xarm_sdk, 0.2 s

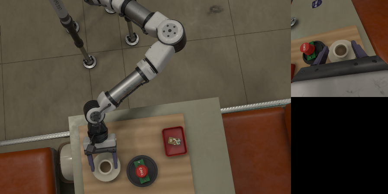R 825 -289 948, 75 -32 -58, -38 -92 1, 72. Camera 861 -134 2121, -15 8 -98, 49 87 0
arm.set_servo_cartesian([825.0, -289.3, 947.6, 179.0, -54.8, -21.7])
arm.set_gripper_position(559)

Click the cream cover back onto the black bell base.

arm.set_servo_cartesian([825.5, -289.3, 932.9, 179.2, -54.4, -22.2])
